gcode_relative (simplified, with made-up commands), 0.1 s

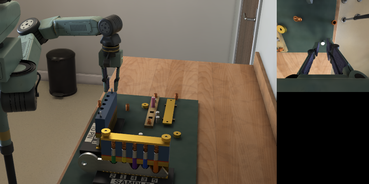R 526 200 73, 0 0 -100, -99 15 0, 23. Base. Camera 616 -1220 744, 1 90 -44, 100 0 2

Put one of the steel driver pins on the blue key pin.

G91 G1 X0.3 Y1.0 Z-2.3
